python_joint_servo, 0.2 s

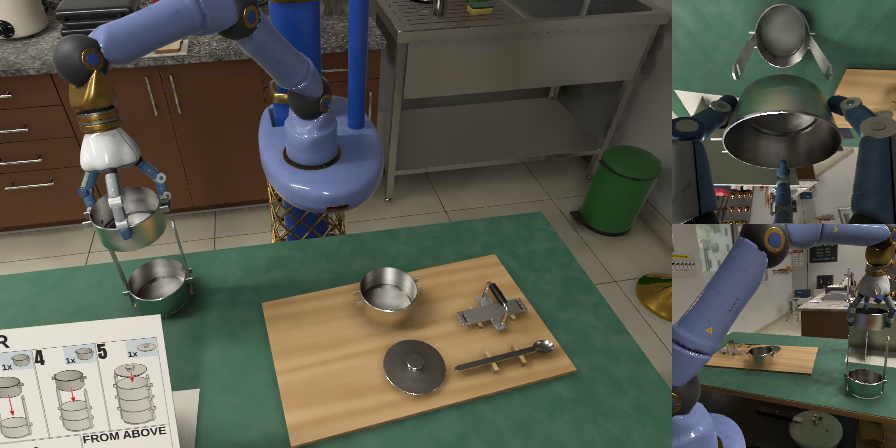R joints 50 33 6 59 14 76 -113, 517 -374 251, 35 6 -94, 37 91 19, 109, tips 0 -65 147, 54 30 147, -53 29 147. Torso joints 496. Base. Camera 1197 -156 800, -73 14 -67, 19 98 0
arm.servo_j([0.867, 0.568, 0.102, 1.036, 0.243, 1.333, -1.975])
arm.gripper.move(0.109)
arm.move_thumb(0.000, -0.065, 0.147)
arm.move_index(0.054, 0.030, 0.147)
arm.move_middle(-0.053, 0.029, 0.147)
torso.move(0.496)
base.move(0.000, 0.000, 0.000)

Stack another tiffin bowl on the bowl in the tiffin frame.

arm.servo_j([0.900, 0.513, 0.100, 1.147, 0.247, 1.294, -2.018])
arm.gripper.move(0.094)
arm.move_thumb(0.000, -0.055, 0.148)
arm.move_index(0.037, 0.021, 0.147)
arm.move_middle(-0.037, 0.022, 0.147)
